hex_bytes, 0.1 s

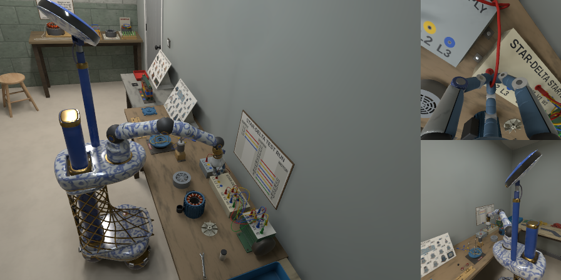R 183 1202 1284, 11 99 3, 56 -4 -83, 1, tips 0 -8 145, 7 4 145, -7 5 144. Base. Camera 1302, 7 59 80, 99 -11 0

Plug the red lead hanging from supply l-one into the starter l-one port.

81A7F7802800800800FFF8008008007F27FF7F380C7F27F4800800800
